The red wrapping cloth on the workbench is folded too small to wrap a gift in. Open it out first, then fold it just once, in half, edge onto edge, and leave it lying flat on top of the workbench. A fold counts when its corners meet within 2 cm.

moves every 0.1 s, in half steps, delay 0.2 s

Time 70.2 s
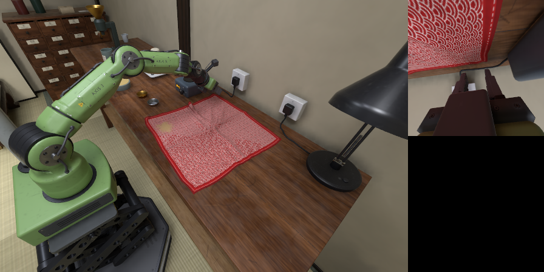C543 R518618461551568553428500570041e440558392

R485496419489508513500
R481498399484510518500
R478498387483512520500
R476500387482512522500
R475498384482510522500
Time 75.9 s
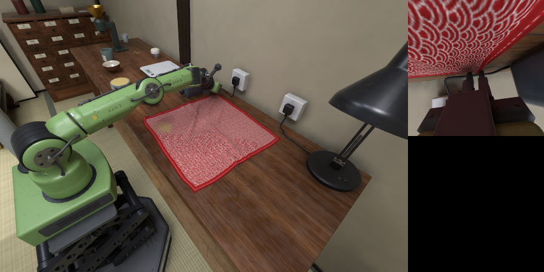C543 R522626471542565563417500556015e454580388

R500506494497502501493
R497506497499500502495
hold
R497506495
hold
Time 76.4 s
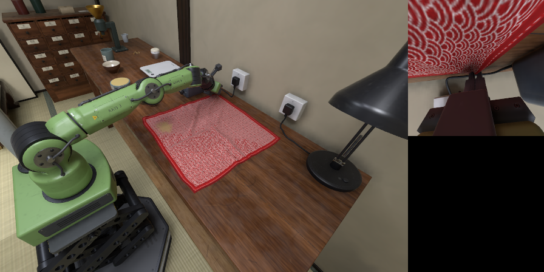C543 R522626471543565563417500556005e454580388

hold
hold
R497504495
R497496489
R500484481
R501464473
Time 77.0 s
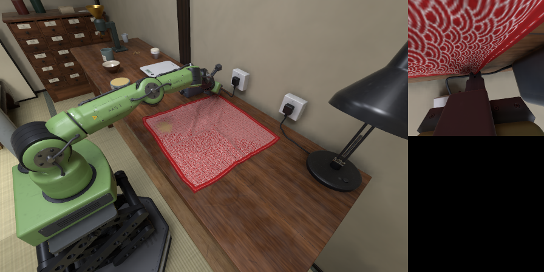C543 R522626471543565563417500556002e454580388

R501452466
R500456468
R499468477
R500484487
hold
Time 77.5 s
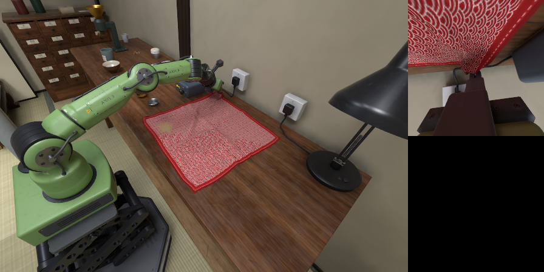C543 R522618465542565563417500556002e451568388

R499498497
hold
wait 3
R497496497
hold
hold
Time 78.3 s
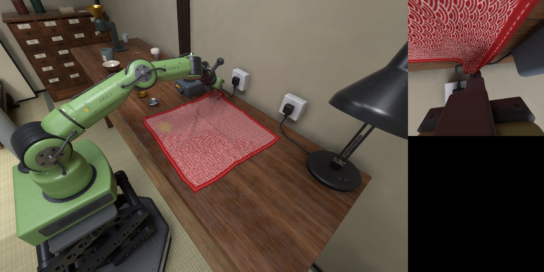C543 R522616463542566562417500556002e450566387

hold
R503498484500508500500
R505498466500520500500
R509496442500534500500
R511496422500548500500e433458531
R514496406498556499500
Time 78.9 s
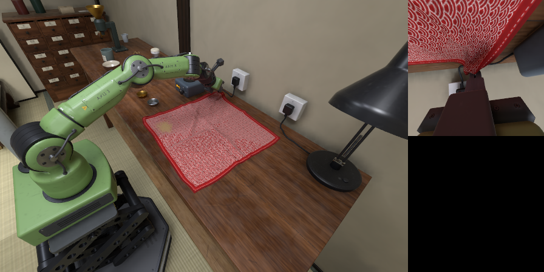C543 R523616460546566560421500561002e446562389

R515496398498560499500
R516498394500562500500
R514498395500562500500
R504498400498562499500
R493498405498564499500
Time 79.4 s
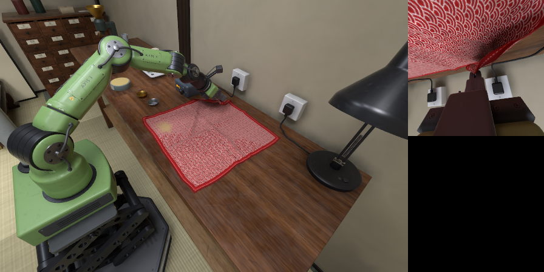C543 R526616437569566531459499591002e431553395

R473498415500564500500
R457500425501562503500
R444500433501562503500
R437502437499562502500
R433502440499562502500
